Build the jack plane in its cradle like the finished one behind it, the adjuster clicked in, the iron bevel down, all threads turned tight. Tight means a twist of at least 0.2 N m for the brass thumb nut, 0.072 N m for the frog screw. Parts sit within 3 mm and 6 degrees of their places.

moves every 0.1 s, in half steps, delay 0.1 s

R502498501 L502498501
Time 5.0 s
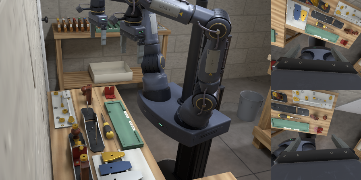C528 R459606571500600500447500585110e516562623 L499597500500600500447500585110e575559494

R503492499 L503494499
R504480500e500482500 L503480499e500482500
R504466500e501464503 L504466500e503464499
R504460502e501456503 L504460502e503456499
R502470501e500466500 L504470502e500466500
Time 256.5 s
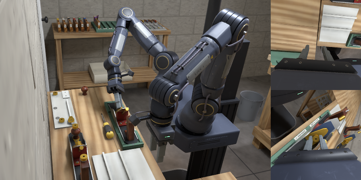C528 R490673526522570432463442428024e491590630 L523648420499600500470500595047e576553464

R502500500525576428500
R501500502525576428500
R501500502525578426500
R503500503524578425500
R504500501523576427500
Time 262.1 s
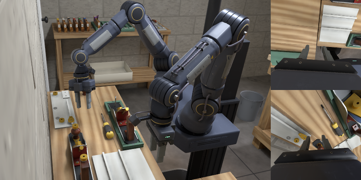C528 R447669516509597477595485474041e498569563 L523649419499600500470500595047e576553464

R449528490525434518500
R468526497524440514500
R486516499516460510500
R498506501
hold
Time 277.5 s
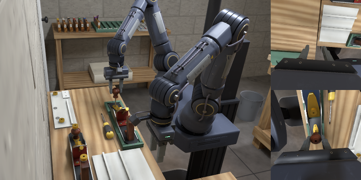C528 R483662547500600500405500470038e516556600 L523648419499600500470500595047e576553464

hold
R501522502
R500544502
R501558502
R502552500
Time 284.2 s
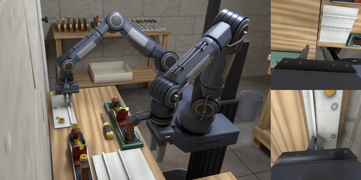C528 R424686547500600500405500468008e478586586 L523648420499600500470500595047e576553464

R523498507
R528498511
R526498510
R517498506
hold
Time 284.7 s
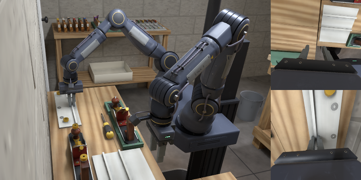C528 R429686548500600500405500468008e480583588 L523648419499600500470500595047e576553464

hold
R502498500500500500510
R502498500500500500506
hold
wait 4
R501500502
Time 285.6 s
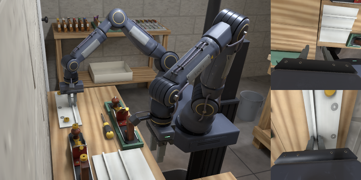C528 R429686548500600500405500468014e480582588 L523648419499600500470500595047e576553464

R501496502
R500476502
R496456499500504500500
R488458497500530500503
R483470494500556500506
R479480493500570500500
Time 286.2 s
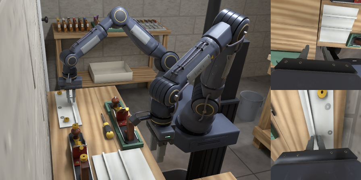C528 R427679548500600500402500482014e482580588 L523648420499600500470500595047e576553464

R479484493500572500505
R479490495500572500500
R479492495500574500503
R479496495500574502500
R479498495500574500500
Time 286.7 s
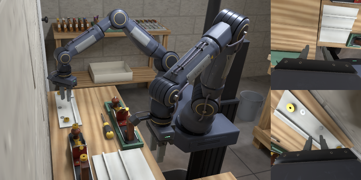C528 R421676546500600500411500545026e482581582 L523648419499600500470500595047e576553464

R477502493500574500500
R477504493500574500500
R481508494500572502500
R482510496500568500503
R490506500500544500500
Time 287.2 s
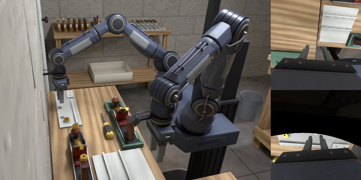C528 R415677544500600500458500591026e480584575 L523649419499600500470500595047e576553464

hold
hold
hold
hold
hold
R500514498
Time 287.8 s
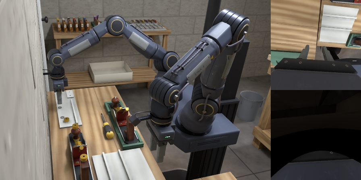C528 R414678544500600500470500595029e479585573 L523649419499600500470500595047e576553464

R499530498500500500497
R499534498
R500528500
R500520500
R502518500
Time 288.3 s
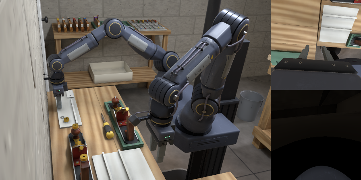C528 R414684543500600500470500595026e477589572 L523649419499600500470500595047e576553464

R502510500
hold
R501502502
R501502502500500500497
hold
R501502502500500500497
R501502502500500500497
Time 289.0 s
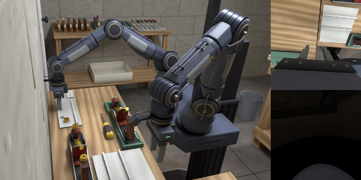C528 R414686543500600500470500595023e477590571 L523649419499600500470500595047e576553464

R501502502500500500497
hold
R501502502500500500497
R501502502500500500497
hold
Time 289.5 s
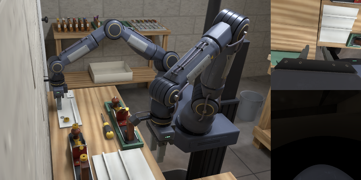C528 R414686543500600500470500595018e477590571 L523649419499600500470500595047e576553464

R501502502500500500497
hold
R501502502500500500497
R501502502500500500497
R501502502500500500497
R501502502500500500497
R501502502500500500497
R501502502500500500497
R503498503500500500497
R506478501500500500497
R514454501500500500497
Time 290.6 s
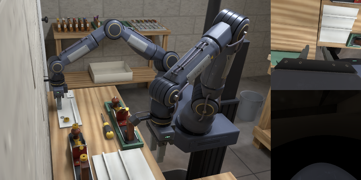C528 R414686543500600500470500595018e477590571 L523649419499600500470500595047e576553464

R542442504500500500497
R575446505500500500497
R597454506500500500497
R603458506500500500497
R605462506500500500497
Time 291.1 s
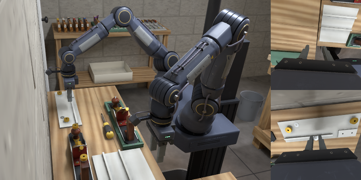C528 R430673544500600500470500595018e487575575 L523648419499600500470500595047e576553464

R605464506500500500497
R605466506500500498497
R605466506500500498497
R605466506500500498497
R605468506500500498497
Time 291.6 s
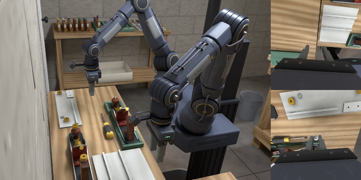C528 R457664545499600500470500595018e505560583 L523649419500600500470500595047e576553464

R605470506500500500497
R600472505500500500497
R581476505500500498497
R558482505500500498497
R532490503500500498497
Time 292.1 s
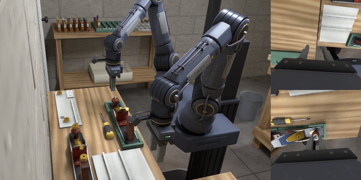C528 R480657546500600500470500595018e522553594 L523648419499600500470500595047e576553464

R514496501500500500497
R502500500500500500497
R500500500500500500497
R502502500500500500497
R501518502500500500497
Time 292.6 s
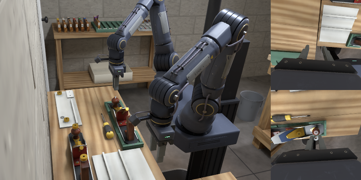C528 R483657547500600500470500595018e524553596 L523648419499600500470500595047e576553464

R501536502500500500497
R501544502500500500497
R503540503498500500497
R503532503498500500497
R501524502500500500497
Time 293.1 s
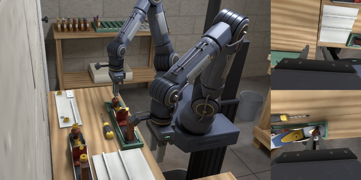C528 R483666547500600500470500595018e520554591 L523649419499600500470500595047e576553464

R500522500500500500497
R502520500500500500497
R502512500
hold
hold
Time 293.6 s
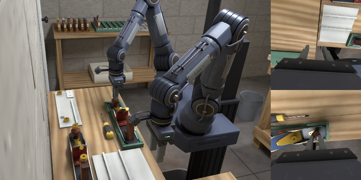C528 R483671547500600500470500595018e517555588 L523648420499600500470500595047e576553464

R502500500500500500510
R502500500500500500507
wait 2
R501500502
hold
R500486502
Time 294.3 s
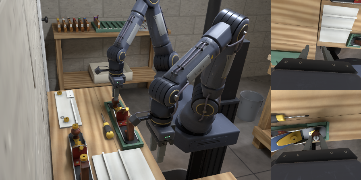C528 R483671547500600500470500595025e517555588 L523649419499600500470500595047e576553464

R498464501
R479454491
R445464479
R417482468500500500503
R402492463
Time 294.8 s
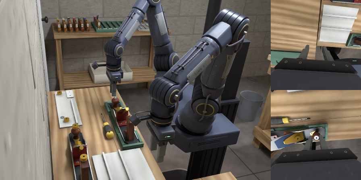C528 R478663545500600500470500595025e518554589 L523648420499600500470500595047e576553464

R402498461500500500505
R402502461
R402506463500500502506
R402510463
R402516463
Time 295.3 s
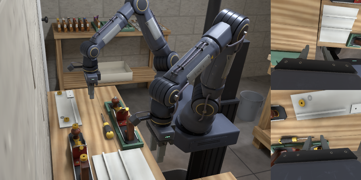C528 R452663534501600500470500595031e502563577 L523648419499600500470500595047e576553464

R406520464
R410530465
R416540466
R432548474
R457548484
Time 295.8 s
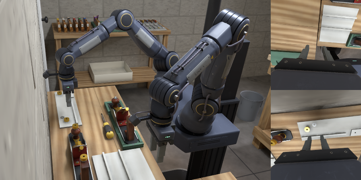C528 R428670524501600500470500595031e486579565 L523649419499600500470500595047e576553464

R479536493
hold
R500502502
hold
hold
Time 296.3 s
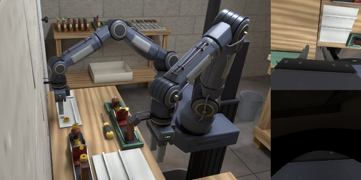C528 R421678522500600500470500595031e481587561 L523649419499600500470500595047e577553464

hold
hold
R501498502
hold
hold
R501498502500500500497
R501498502500500500497
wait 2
R501498502500500500496
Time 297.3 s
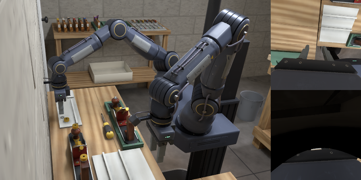C528 R421678522500600500470500595028e481587561 L523649419499600500470500595047e576553464

hold
R502506500
R504522501
R504532501
R503530503
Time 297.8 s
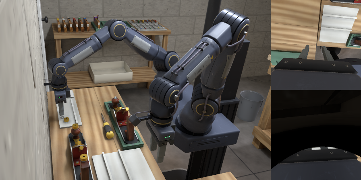C528 R422681522500600500470500595024e481588561 L523649419499600500470500595047e576553464

R501522502
R501520502
R501514502
hold
R502502500498500500497
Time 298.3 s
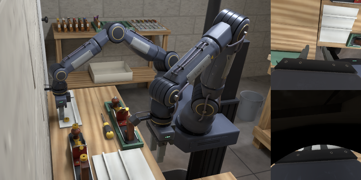C528 R422686522500600500470500595024e480590560 L523648419499600500470500595047e576553464

hold
R502502500500500500497
R502502500500500500497
R502502500500500500497
hold
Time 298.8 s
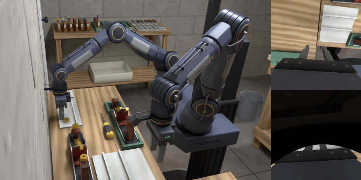C528 R422686522500600500470500595019e479590560 L523649419499600500470500595047e576553464

R502502500500500500497
hold
R502502500500500500497
R501502502500498500497
R501502502500498500497
R501502502500500500497
R502502500500500500497
R502498500500500500497
R504478501500500500497
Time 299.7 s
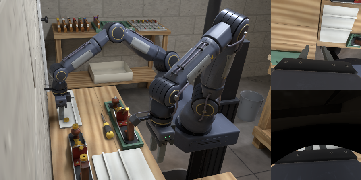C528 R422686522500600500470500595018e479590560 L523649419499600500470500595047e576553464

R513454497500500500497
R539440484
R566442472
R584448464
R591452462
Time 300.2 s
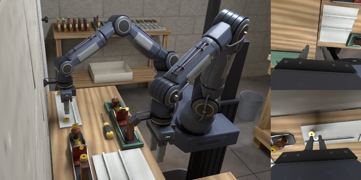C528 R431675518500600500470500595018e485582561 L523649419499600500470500595047e576553464

R593454462
R591456462
R591458462
R595458461
R593460462
